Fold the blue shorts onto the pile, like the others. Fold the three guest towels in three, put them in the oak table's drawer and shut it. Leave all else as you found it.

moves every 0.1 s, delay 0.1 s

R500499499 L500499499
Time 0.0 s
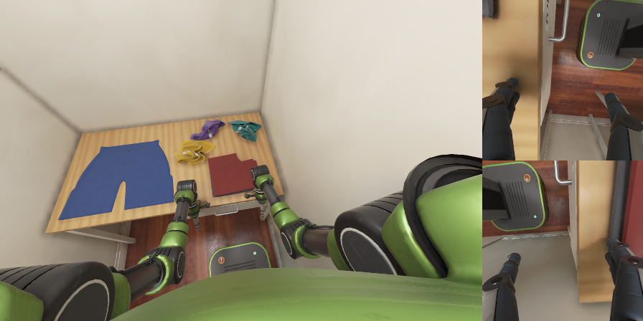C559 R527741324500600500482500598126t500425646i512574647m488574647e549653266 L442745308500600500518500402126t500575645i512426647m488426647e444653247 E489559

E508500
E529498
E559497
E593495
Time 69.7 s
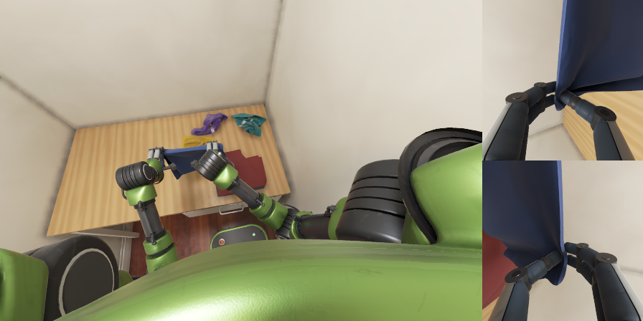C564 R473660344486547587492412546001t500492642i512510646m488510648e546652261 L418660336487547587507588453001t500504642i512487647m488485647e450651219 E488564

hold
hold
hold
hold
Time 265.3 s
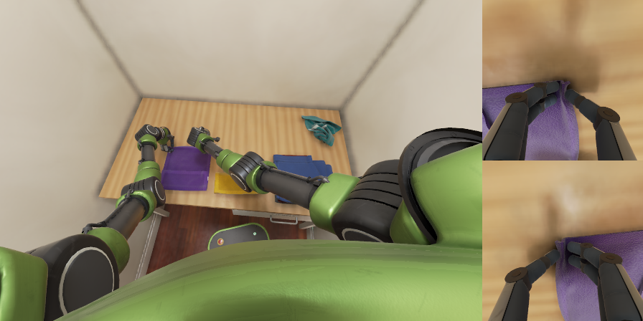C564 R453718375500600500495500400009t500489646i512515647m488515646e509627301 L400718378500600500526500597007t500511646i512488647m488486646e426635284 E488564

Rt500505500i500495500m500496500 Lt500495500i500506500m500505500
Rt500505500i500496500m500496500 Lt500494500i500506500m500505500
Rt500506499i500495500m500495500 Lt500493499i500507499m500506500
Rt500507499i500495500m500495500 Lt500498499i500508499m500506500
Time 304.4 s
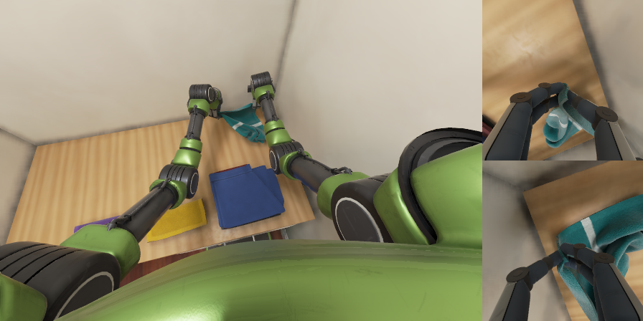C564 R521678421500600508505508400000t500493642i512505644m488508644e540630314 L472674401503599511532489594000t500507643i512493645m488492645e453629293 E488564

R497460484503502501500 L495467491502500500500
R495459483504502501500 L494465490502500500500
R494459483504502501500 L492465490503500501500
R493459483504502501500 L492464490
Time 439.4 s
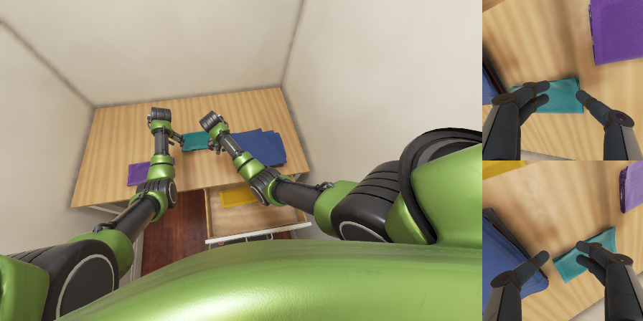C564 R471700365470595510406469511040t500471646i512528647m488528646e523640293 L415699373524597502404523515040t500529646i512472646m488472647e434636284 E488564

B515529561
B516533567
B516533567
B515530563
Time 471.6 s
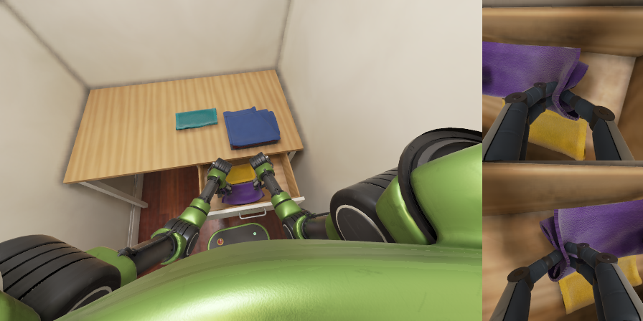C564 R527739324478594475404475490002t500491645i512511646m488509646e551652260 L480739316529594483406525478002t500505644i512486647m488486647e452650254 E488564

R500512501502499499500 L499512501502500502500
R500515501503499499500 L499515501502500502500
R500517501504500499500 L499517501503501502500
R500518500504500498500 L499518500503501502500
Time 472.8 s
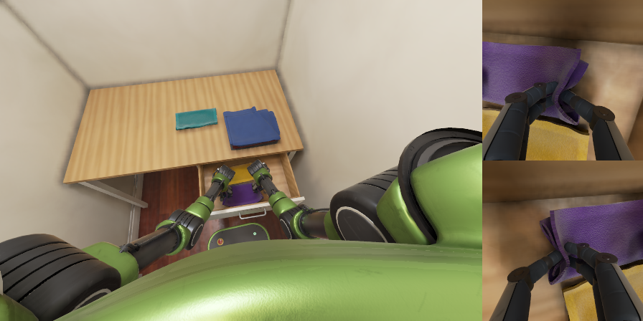C564 R527754324481596480403478488002t500491645i512511646m488509646e549652265 L479754316524596487404521481002t500505644i512486647m488486647e456647261 E488564

R500504498500500499500
hold
hold
hold
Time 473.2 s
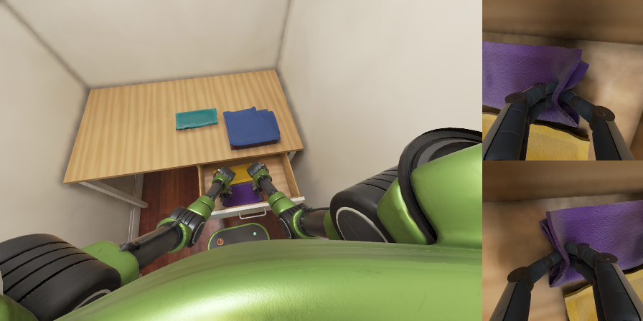C564 R528756323482596480403480488002t500491645i512511646m488509646e549652266 L479756315523596487404520481002t500505644i512486647m488486647e457647262 E488564

hold
hold
L499499500
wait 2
Rt500509496i500492497m500493497 L499500500t500492496i500508497m500508497
R501499499t500497499i500503499m500504499 Lt500505500i500498499m500499499
Rt500483500i500515500m500517500 L499500499t500520501i500488500m500488500
Rt500479500i500518500m500521500 Lt500524501i500484500m500484500
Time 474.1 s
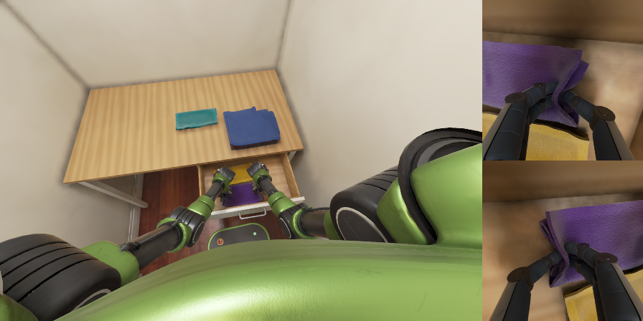C564 R528756323482596480403480488003t500490645i512512646m488509646e549652266 L479756316523596487404520481004t500507644i512486647m488486647e457647262 E488564

Rt500481501i500516501m500518501 Lt500522500i500486500m500485500
Rt500491500m500509500 Lt500511500i500493500m500492500
Rt500497500i500503500m500503500 Lt500503500m500497500
hold
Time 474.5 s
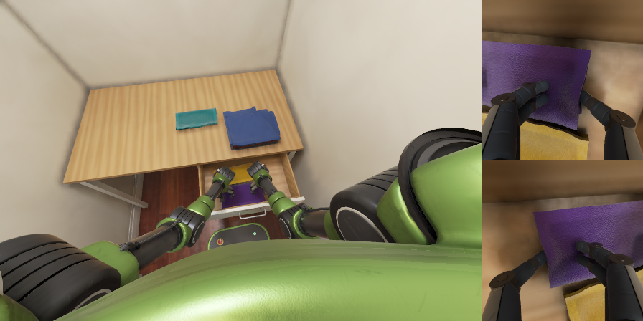C564 R528756323482596480403480488043t500469645i512529647m488529646e549652265 L479756315523596487404520481044t500531645i512471646m488470647e457647262 E488564

L499499499
R501499500 L498499499
R503499500 L497499499
R504499500 L496499499
R505499500 L495499498
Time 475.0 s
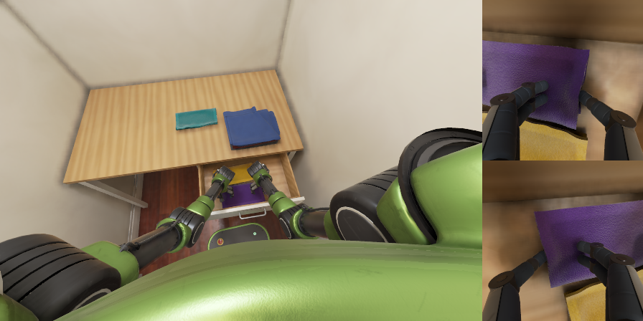C564 R528756323482596480403480488044t500469645i512530647m488530646e549652265 L478756315523596487404520481044t500531645i512470647m488470647e456647262 E488564

R505499500 L494499498
R505499500 L494499498
R506499500 L494499498
R506499500 L494499498
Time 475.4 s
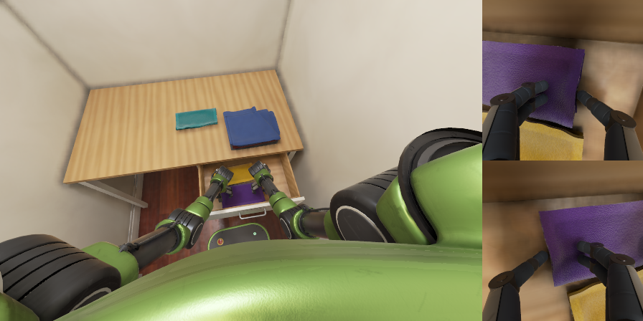C564 R530756324482596480403479488044t500469645i512530647m488530646e549652265 L477756315523596487404520481044t500531645i512470647m488470647e455648261 E488564

R506499500 L494499498
R505499500 L495499498
R504499500 L496499499
R503499500 L497499499
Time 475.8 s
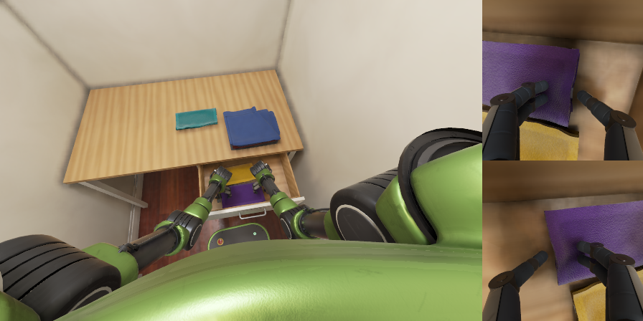C564 R532756324482596480403479488044t500469645i512530647m488530646e550652265 L475756315523596487404520481044t500531645i512470647m488470647e455648260 E488564

R503499500 L497499499
hold
hold
hold
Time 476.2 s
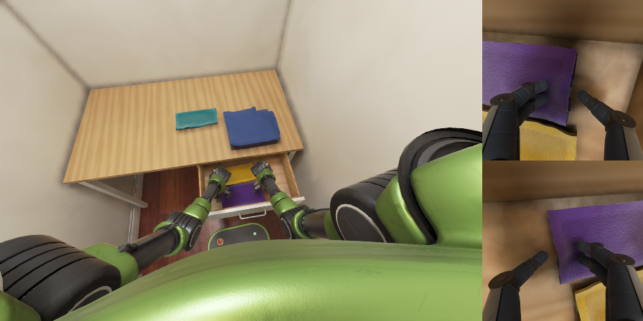C564 R533756324482596480403480488044t500469645i512530647m488530646e550652265 L474755315523596487404520481044t500531645i512470647m488470647e454648259 E488564

hold
R499496499t500501500i500499500m500499500 L500496499t500498500i500501500m500501500
R499491499t500506499i500495499m500496499 L501491499t500494499i500505499m500505499
R499481499499500500500t500502500i500498500m500499500 L501481500499500500500t500498500i500502500m500502500
R498472500t500506499i500495499m500495499 L501472500t500493498i500506499m500506499
R498459501500500501500t500499501i500501501m500500501 L501459501500500499500t500502501i500499501m500499501
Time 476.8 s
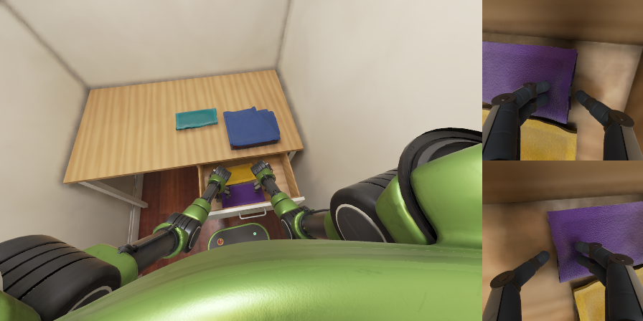C564 R532753324482596480403480488038t500472645i512527646m488528646e550652263 L474753315523596486404520481037t500527645i512473646m488473646e454649257 E488564

R499449501501500502500 L500450501501500499500t500502501
R499442501502500503500 L500443501503500498500
R499440502503501503500i500501500 L499440502504500498500m500499500
R497441505505500504500 L498440504507499498500
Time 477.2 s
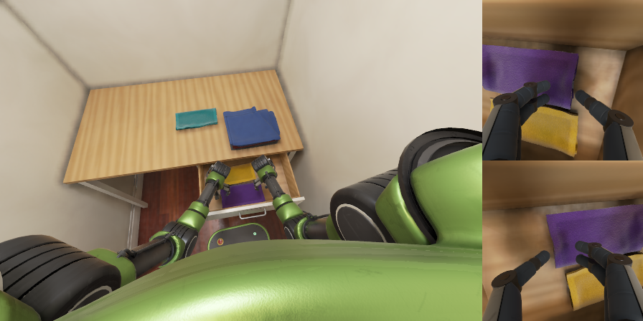C564 R532739325481596480403478488039t500471646i512527647m488528647e552652257 L475739315524596487404521481038t500528646i512473647m488472647e451651250 E488564

R495442508508500504500 L495442508509499499500
R490445515511500505500 L490445514512499499500
R485447522514499505500 L484447521514499500500
R481451528515499505500 L480450527516499500500
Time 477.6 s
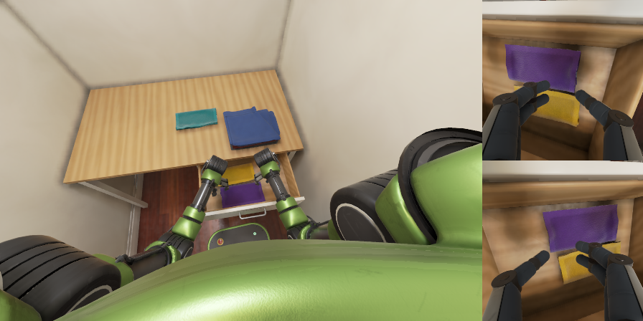C564 R530719329476597490404475486039t500471646i512528647m488528647e555652251 L473719319526597498405525482039t500529646i512473647m488472647e447652241 E488564

R478454532515499505500 L477454531516499500500
R476458535513500504500 L475458534514499501500
R475461538511500503500 L474461536511500501500
R474465541509500502500 L474464540509500502500
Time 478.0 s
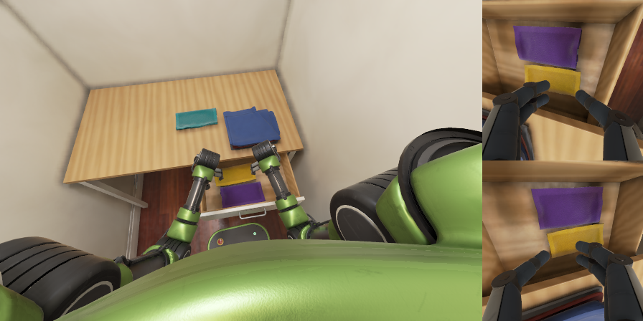C564 R524706338472596503406473481039t500471646i512528647m488528647e554652252 L467706328526596512405528485039t500529646i512473647m488472647e447652240 E488564

R473468544508499502500 L473467543508500502500
R472471545508499502500 L472471544508499502500
R471473546507499502500 L472475545508499502500
R471476546 L472479545505499501500
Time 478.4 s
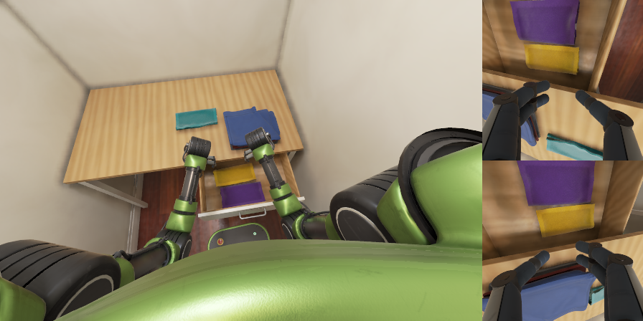C564 R516696352470595512406473478039t500471646i512528647m488528647e550652263 L458695341524595521405527488039t500529646i512473647m488472647e447651247 E488564

R469478546501500499500 L473482545501500501500
R468480546498500498500 L473484546498499501500
R467482547497500498500 L473486547496499501500
R467483547496500498500 L473487548496499501500
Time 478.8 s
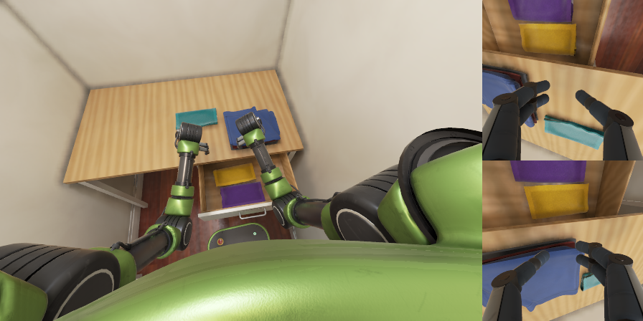C564 R505688368470595514406474477039t500471646i512528647m488528647e540648282 L449689358523594523404526488039t500529646i512473647m488472647e447647264 E488564

R466484547496500498500 L473488548495500501500
R465485547496500498500 L473489548496499501500
R465486546496500498500 L474491547496499500500
R468489541497500498500 L477493542496499500500
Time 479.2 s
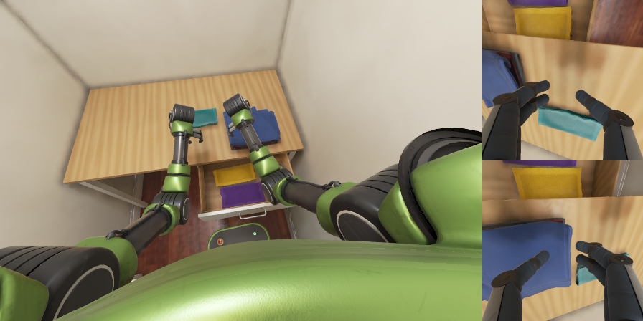C564 R495684383472596509406475478039t500471646i512528647m488528647e530638300 L440686373522596518404525486039t500529646i512473647m488472647e445639281 E488564

R473492535497500499500 L481495536
R480495525 L486496526498500501500
R487496516499500500500 L491497517499500501500
R493497507
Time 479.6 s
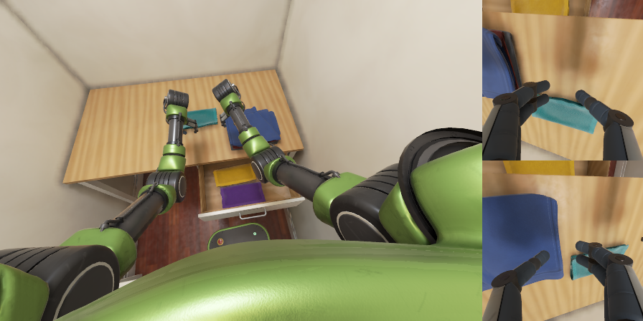C564 R486682394474596505405476479039t500471646i512528647m488528647e524628310 L435685384522596515404524484039t500529646i512473647m488472647e443631292 E488564

L498498503
R499498500
hold
hold
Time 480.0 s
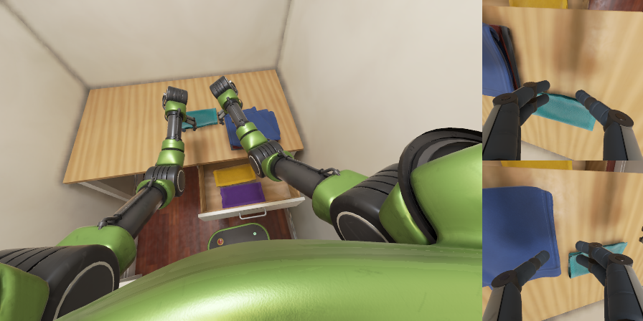C564 R485681396474596505405476479039t500471646i512528647m488528647e523627312 L434684386522596515404524484039t500529646i512473647m488472647e442630294 E488564

hold
hold
B505503500
B514507500
B525513500
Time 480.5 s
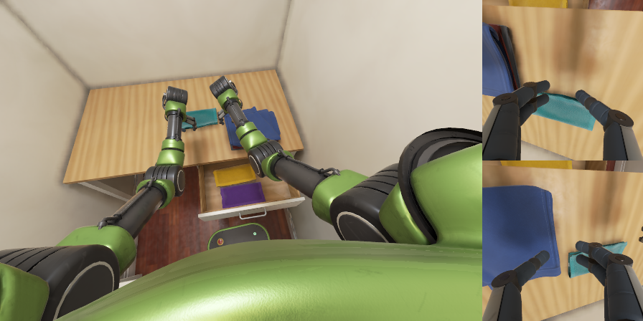C564 R484681396474596506405475479039t500471646i512528647m488528647e522627314 L433684386521597515404524484039t500529646i512473647m488472647e441630296 E488564

B534517500
B541521500
B546523500
B547524500
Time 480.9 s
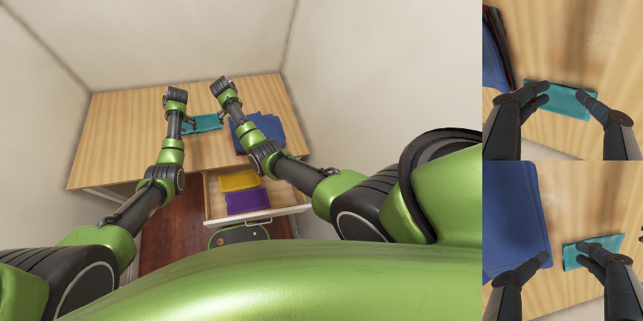C564 R485681396474596505405475479039t500471646i512528647m488528647e521626315 L433685386522597515404524484039t500529646i512473647m488472647e440629297 E488564

B546523500
B543522500
B538519500
B530515500
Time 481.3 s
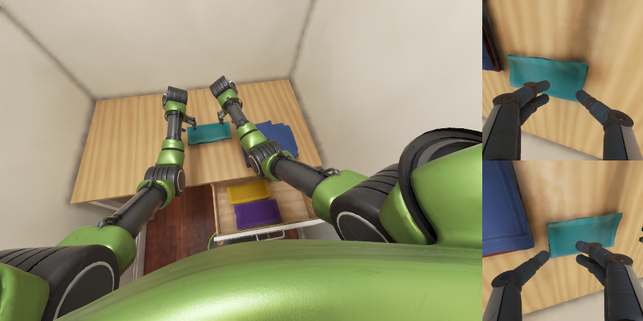C564 R485681395474596505405476479039t500471646i512528647m488528647e524627311 L434684386522596515404524484039t500529646i512473647m488472647e443630293 E488564

B521511500
B511506500
hold
hold
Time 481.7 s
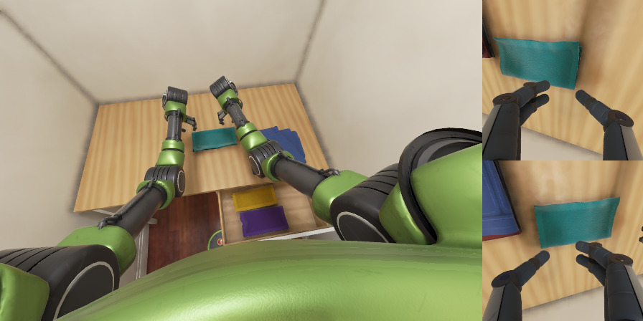C564 R486682394474596505405476479039t500471646i512528647m488528647e525627310 L434685385522596515404524484039t500529646i512473647m488472647e444630291 E488564

hold
hold
hold
hold
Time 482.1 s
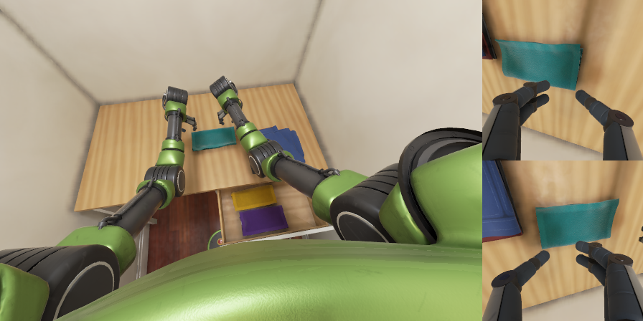C564 R485681396474596506405475479039t500471646i512528647m488528647e522627313 L433684386521597515404524484039t500529646i512473647m488472647e442630294 E488564

hold
hold
hold
hold
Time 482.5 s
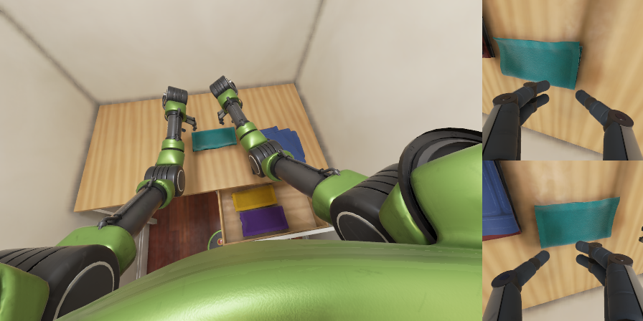C564 R485681395474596505405476479039t500471646i512528647m488528647e523627312 L434684386522596515404524484039t500529646i512473647m488472647e443630293 E488564

hold
hold
hold
R500500499 L500500499
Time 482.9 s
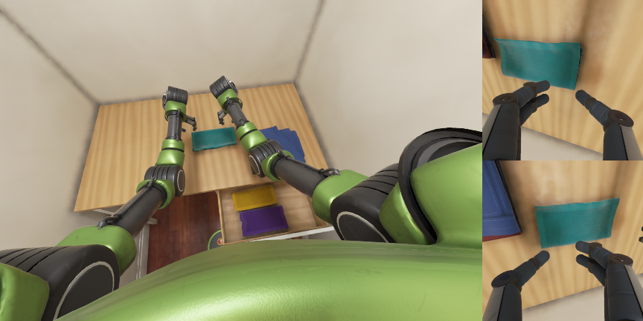C564 R485681396474596505405475479039t500471646i512528647m488528647e523627312 L433684386522597515404524484039t500529646i512473647m488472647e442630294 E488564

R501504498e499504502 L501504498e500504502
R501513498e499512502 L501513498e500512502
R501523498e499520502 L501523498e500520502
R500531499e499524502 L500531499e500524503
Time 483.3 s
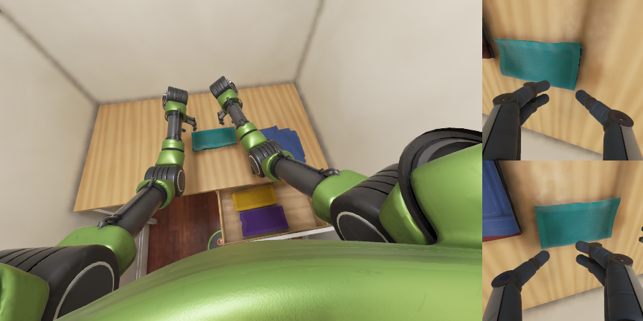C564 R485682396474596505405476479039t500471646i512528647m488528647e523628312 L434685386522596515404524484039t500529646i512473647m488472647e442631294 E488564

R500532500e499526502 L500532500e500526503
R500531500e499527502 L500531500e500527503
R500528499e499527502 L500528499e500528502
R501522498e499527502 L500522498e500527502
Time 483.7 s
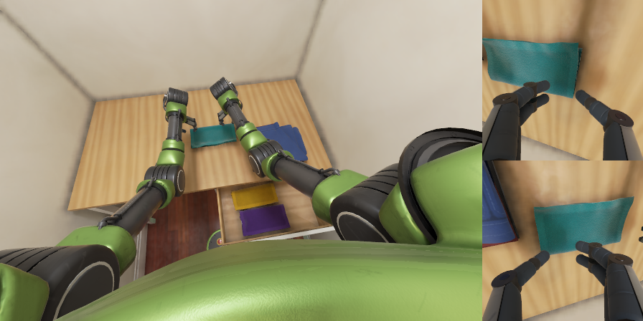C564 R485683396474596505405475479039t500471646i512528647m488528647e523628312 L434686386522597515404524484039t500529646i512473647m488472647e442631293 E488564

R501514498e499519502 L500513498e500519502
hold
L501501499
hold
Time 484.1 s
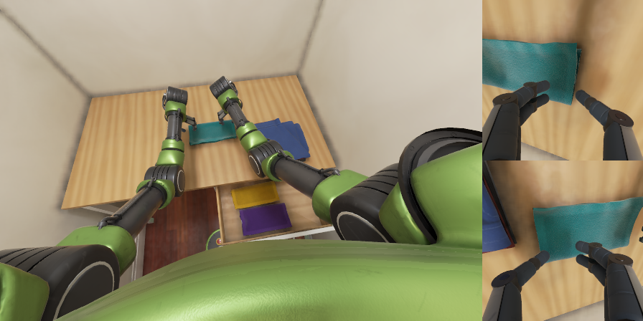C564 R485681395474596505405475479039t500471646i512528647m488528647e523627312 L433684386522596515404524484039t500529646i512473647m488472647e442630293 E488564

hold
L500501499
L500503499499500501500
L500507500498500502500
L500510500496500503500
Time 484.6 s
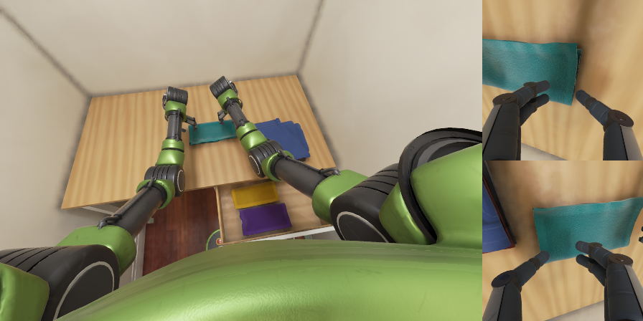C564 R485681396474596505405475479039t500471646i512528647m488528647e523627312 L433685386521597514404523484039t500529646i512473647m488472647e443629294 E488564

L500515500495501504500
L499519500494501505500
L500522499495501505500
L500522500496500504500
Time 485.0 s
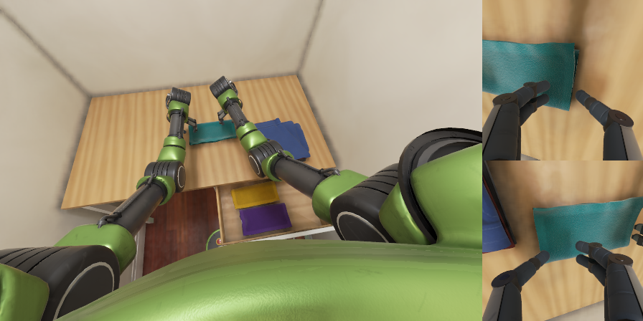C564 R485681396474596505405475479039t500471646i512528647m488528647e523627312 L433690386517598509403519484039t500529646i512473647m488472647e443626298 E488564

L501520499498500502500
L501516499
L500512498
L500508498
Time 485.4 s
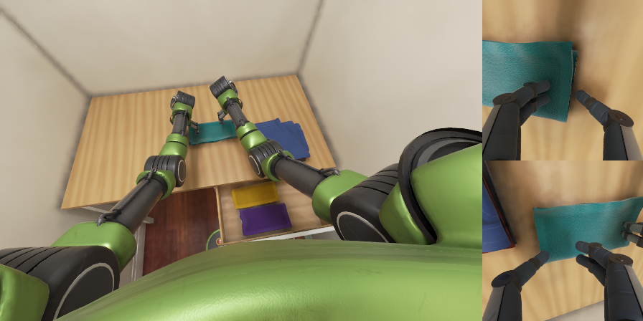C564 R485681395474596505405475479039t500471646i512528647m488528647e523627312 L433697386515599506403516483039t500529646i512473647m488472647e444624300 E488564

hold
hold
Lt500501500
R500499500
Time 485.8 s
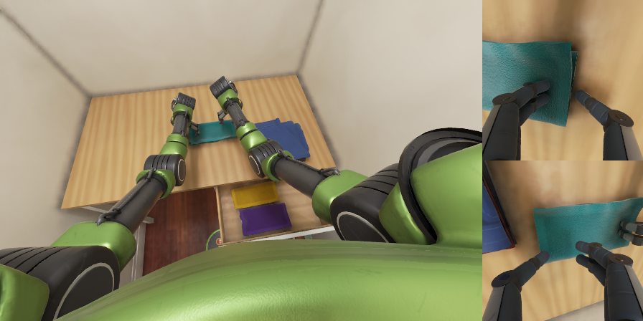C564 R485681396474596505405475479039t500471646i512528647m488528647e523627312 L433698386515599506403516483039t500528645i512472647m488472647e444623301 E488564

Li500500499
hold
Lt500496500i500505500m500504500
L501502499t500495500i500504500m500505500
L503502499i500504500m500505500
Lt500495500i500505500m500505500
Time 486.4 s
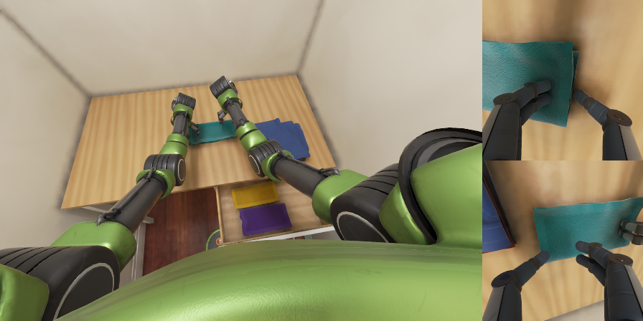C564 R485681396474596505405475479039t500471646i512528647m488528647e523627312 L433698387515599506403516483033t500524645i512474646m488475647e444623301 E488564

L504501499t500495500m500506500
L504501499t500495500i500504500
L504501499t500495500i500505500m500506500
L503501499t500495500i500505500m500506500
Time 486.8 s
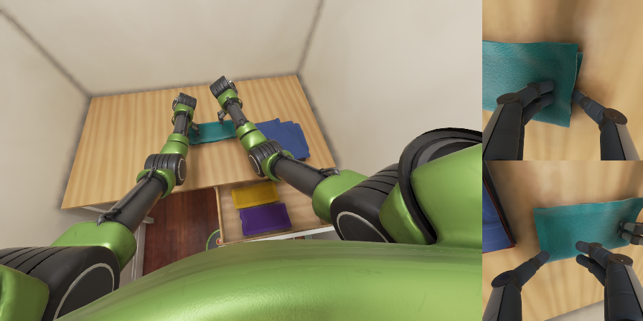C564 R485681396474596505405475479039t500471646i512528647m488528647e523627312 L434698387515599506403516483024t500520645i512478646m488479647e444623301 E488564

L503501499t500495500m500506500
L503502499t500495500i500504500m500506500
L504502499t500495500i500504500m500506499
L504502499t500495500i500504500m500507499
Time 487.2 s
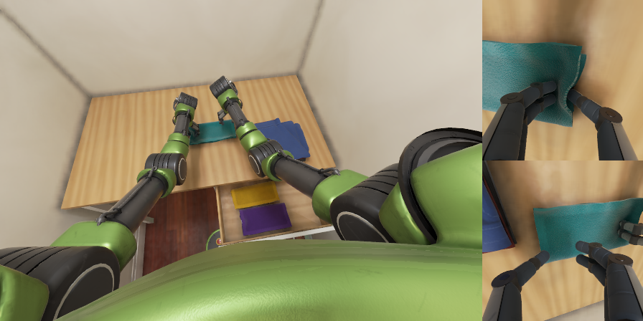C564 R485681396474596505405475479039t500471646i512528647m488528647e523627312 L435698387515599506403516483014t500514646i512483646m488484647e445623301 E488564

L504502499t500494500i500504501
Lt500494500i500504501m500506500
Lt500493499i500504500
Lt500498499i500505500m500506500
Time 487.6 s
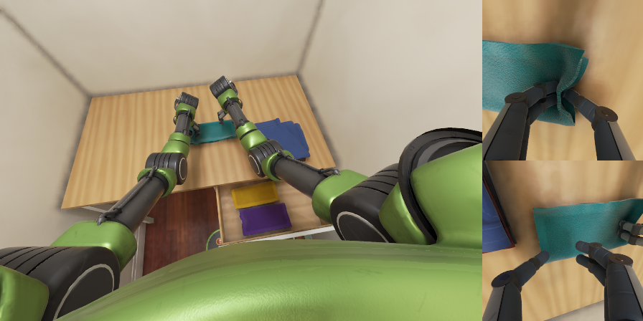C564 R485681396474596506405475479039t500471646i512528647m488528647e523627313 L436698387515599506403516483008t500512647i512487647m488487648e445622302 E488564

Li500506500m500502499
Lt500494497i500502499m500504498
Lt500488496i500505498m500507497
Lt500484493i500509496m500511496
Lt500483493i500510496m500512496
Lt500485493
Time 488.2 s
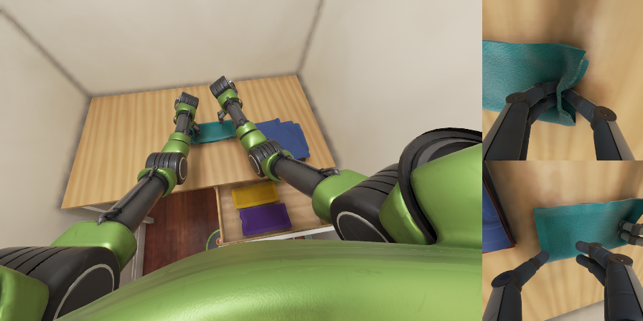C564 R485681396474596505405475479039t500471646i512528647m488528647e523627312 L436698387515599506403516483003t500508646i512487646m488488647e445622302 E488564

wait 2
R500500499 L500501498
R499501499500500499500
R498503499499500498500 L499499498
R496505499 L498497498
R496508498498501497500 L496496497
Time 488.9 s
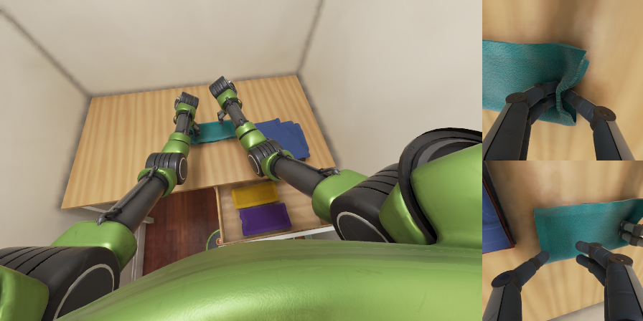C564 R484682396475597505405477479039t500471646i512528647m488528647e522626313 L436697387515599506403516483003t500508646i512487646m488488647e445622301 E488564

R495511498498501496500 L494496497
R496512498498501496500 L491497497
R496512498498501496500 L490497497
R497513498498501496500 L488498496
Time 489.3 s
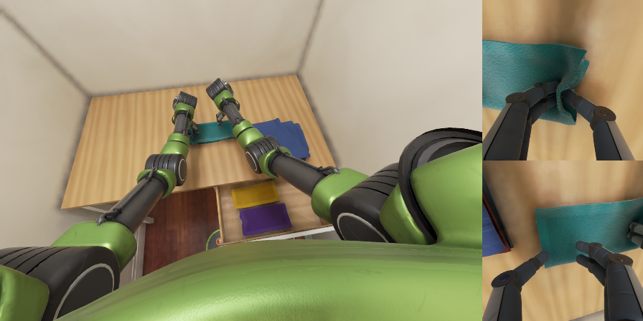C564 R483686395479598503404480481039t500471646i512528647m488528647e520623314 L434696387515599506403516483003t500508646i512487646m488489647e444623300 E488564

R497513498 L487499496
R498512498499500497500 L486499496
R499510498499500497500 L488499496
R500507499 L490499496
